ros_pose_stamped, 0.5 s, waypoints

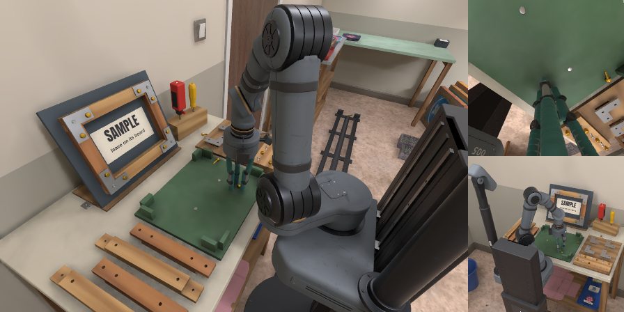R 342 -39 20, 0 0 -100, 100 1 0, 26. Base. Camera 124 487 582, 32 -72 -62, -89 -46 7
pose: {position: {x: 0.3425, y: -0.0387, z: 0.0202}, orientation: {x: 0.703, y: 0.711, z: -0.001, w: 0.000}}
gripper: {position: 0.0260}
base: {forward: 0.0000, left: 0.0000, turn_left: 0.000}

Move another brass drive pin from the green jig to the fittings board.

pose: {position: {x: 0.3423, y: -0.0388, z: 0.0125}, orientation: {x: 0.706, y: 0.708, z: -0.001, w: 0.001}}
gripper: {position: 0.0140}
